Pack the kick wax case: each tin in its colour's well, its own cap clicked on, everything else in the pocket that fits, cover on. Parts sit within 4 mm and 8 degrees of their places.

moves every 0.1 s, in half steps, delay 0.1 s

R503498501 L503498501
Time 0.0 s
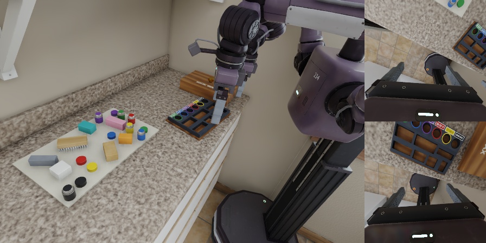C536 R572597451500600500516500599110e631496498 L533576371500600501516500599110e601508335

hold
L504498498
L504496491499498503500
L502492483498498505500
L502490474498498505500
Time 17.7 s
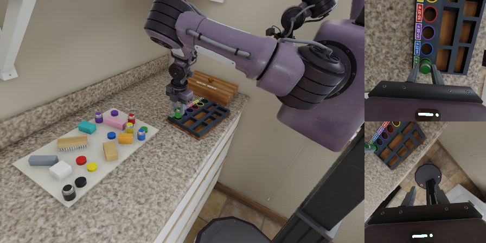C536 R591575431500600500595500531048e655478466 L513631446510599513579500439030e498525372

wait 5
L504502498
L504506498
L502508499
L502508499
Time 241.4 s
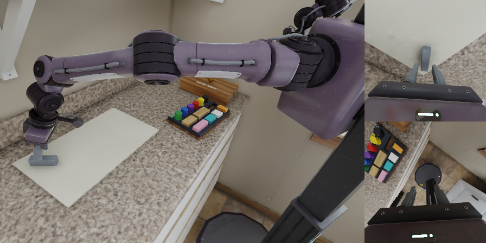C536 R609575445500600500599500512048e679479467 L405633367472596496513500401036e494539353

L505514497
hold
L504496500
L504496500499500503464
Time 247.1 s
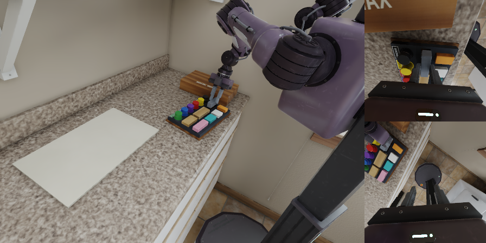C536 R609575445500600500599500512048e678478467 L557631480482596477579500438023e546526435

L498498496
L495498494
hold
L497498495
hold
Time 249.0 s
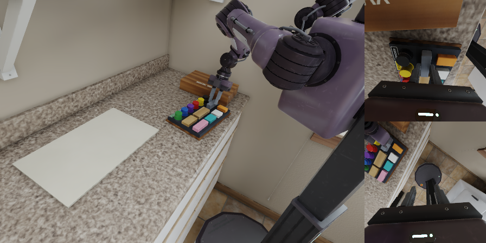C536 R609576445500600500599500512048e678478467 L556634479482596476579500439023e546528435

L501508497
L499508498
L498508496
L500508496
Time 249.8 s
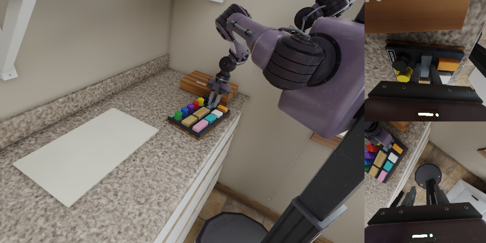C536 R609575445500600500599500512048e678478467 L556638479482596477579500439023e546531436

hold
L500500496500500500510
L500500496500500500507
hold
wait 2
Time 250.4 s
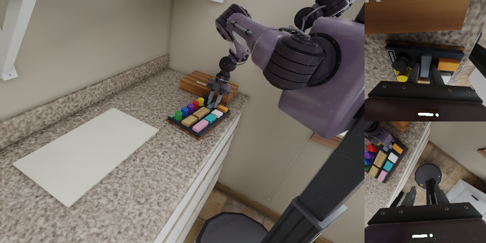C536 R609576445500600500599500512048e678478467 L556638479482596477579500439033e546531436

hold
hold
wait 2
L499478498
L499456498500502500500
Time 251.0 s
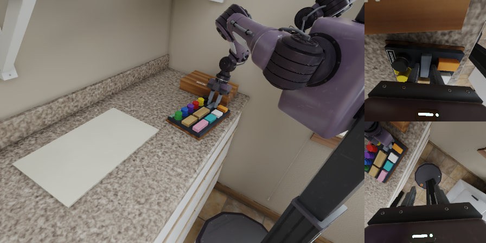C536 R609576445500600500599500512048e678478467 L556637479482596476579500439030e547531436

L497434499500514500500
L497424504501528502503
L496434513499546503500
L495454525497562504505e537458501
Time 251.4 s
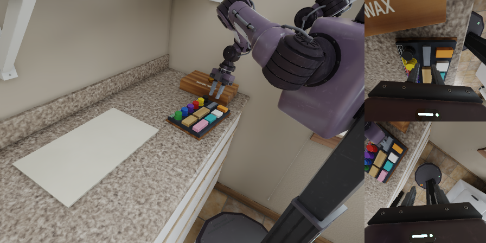C536 R609575445500600500599500512048e678478467 L556623481478595480568501427030e545522434

L497470538497568504500e542468503
L498476544497570504500e533482503
L498484548499570503500e517496502
L496488549500570504504e502508504
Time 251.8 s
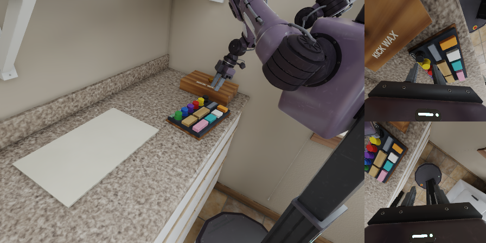C536 R609576445500600500599500512048e678478467 L556617490468594492522500403035e552514434

L499492550502570504500e488518504
L499496550502568504500e482518500
L499498550502570504500e481514499
L502498551502570504504e478512496
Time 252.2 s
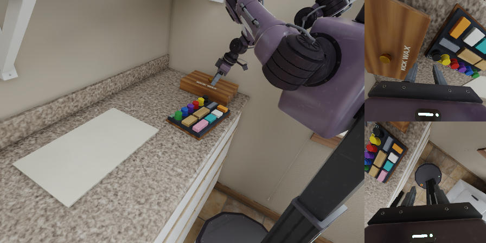C536 R609576445500600500599500512048e678478467 L556615502466594511469500405039e550516435

L504496550502570504500e476514497
L504496550504570503500e478508496
L504500550504570503500e481502494
L504498550504570503504e477512494
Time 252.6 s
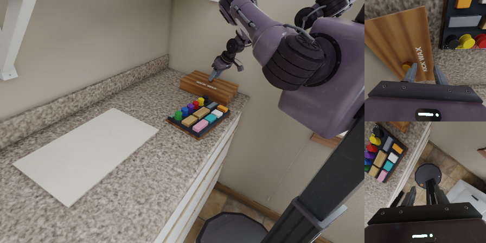C536 R609576445500600500599500512048e678478467 L556615514475592529424500435043e545518434

L505498549504570500500
L506500546504570500500
L506500546504568500500e487524500
L507504544504564500500e488542504
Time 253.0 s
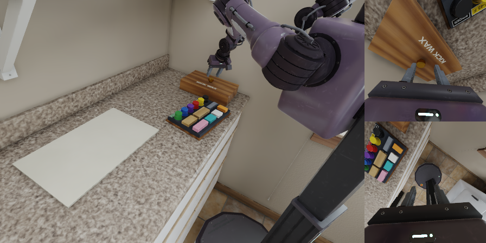C536 R609575445500600500599500512048e678478467 L558616526493591540401500483047e541519432

L505512536504546500500e502544508
L505514527503528501500e515538510
L502508512e514530509
L501502502500502500500
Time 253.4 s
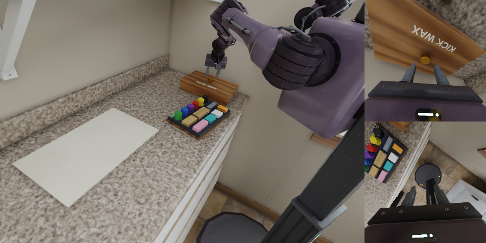C536 R609576445500600500599500512048e678478467 L559618534505591542401500514047e541527434

hold
hold
hold
L498500496
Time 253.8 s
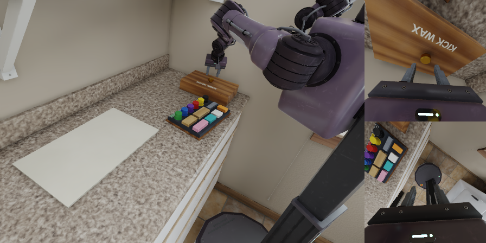C536 R609575445500600500599500512048e678478467 L559618534505591542401500514047e542529434

hold
L500498496
L500500496
L498516496
L499534498
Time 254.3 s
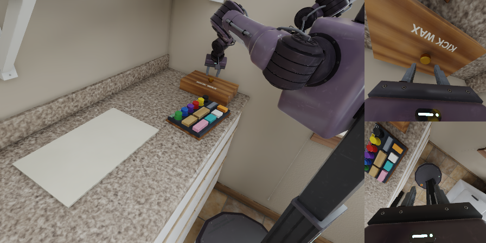C536 R609575445500600500599500512048e678478467 L559619534505591542401500513047e542529434

L499540498
L498536496
L498520496
hold
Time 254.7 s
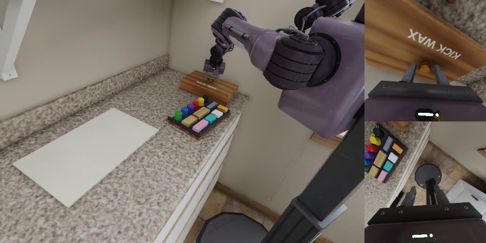C536 R609576445500600500599500512048e678478467 L559627534505591542401500513047e544535435

hold
L500498496502500499460
L500498496500500500460
L499498494500500500460
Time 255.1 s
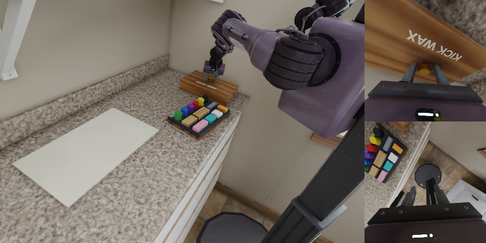C536 R609575445500600500599500512048e678478467 L559628535506590542401500513047e544536435

L500498496
L498498496500500500460
L498498496
hold
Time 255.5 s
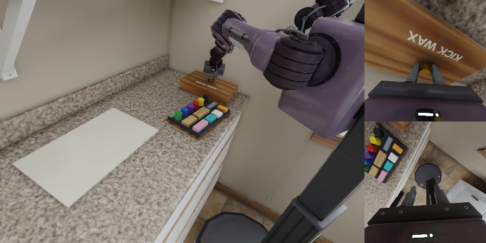C536 R609575445500600500599500512048e678478467 L559628534506591542401500514031e544536435

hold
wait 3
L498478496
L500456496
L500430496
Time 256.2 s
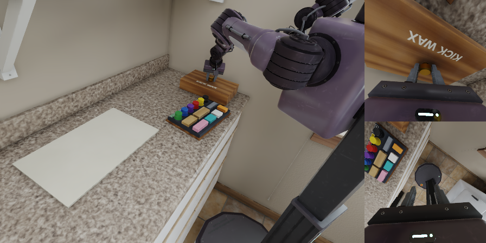C536 R609576445500600500599500512048e678478467 L559625534505591542401500513031e543535435

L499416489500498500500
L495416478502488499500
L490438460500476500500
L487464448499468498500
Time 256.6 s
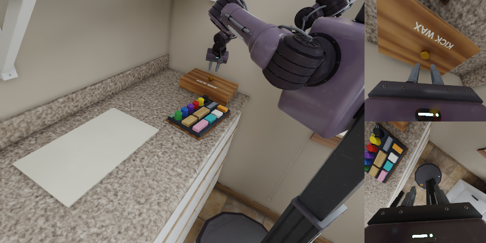C536 R609575445500600500599500512048e679478467 L558609531503590543400500507021e539524432

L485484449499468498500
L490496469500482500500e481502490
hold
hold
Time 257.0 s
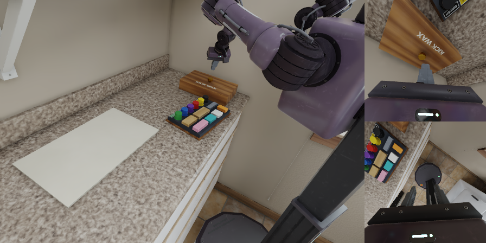C536 R609576445500600500599500512048e678478467 L556606523495590543401500489000e532519428

hold
hold
L504504512500512500539
L507514530500524500540
